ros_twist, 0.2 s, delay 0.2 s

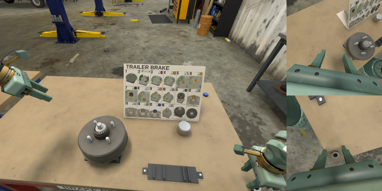R 211 -420 885, -1 0 -100, 91 -42 -1, 47. L 593 274 1081, 25 -44 -86, -88 -47 -1, 56. Base. Head -12 42. Camera 133 -18 1425, 73 -15 -67, -21 -98 0

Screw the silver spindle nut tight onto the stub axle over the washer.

right_twist: {linear: {x: -0.039, y: -0.055, z: -0.016}, angular: {x: 0.03, y: 0.00, z: 0.08}}
right_gripper: {position: 0.047}
left_twist: {linear: {x: 0.000, y: 0.000, z: 0.000}, angular: {x: 0.00, y: 0.00, z: 0.00}}
left_gripper: {position: 0.056}
cmd_vel: {linear: {x: 0.000, y: 0.000}, angular: {z: 0.00}}
head: {pan: 0.00, tilt: 0.00}
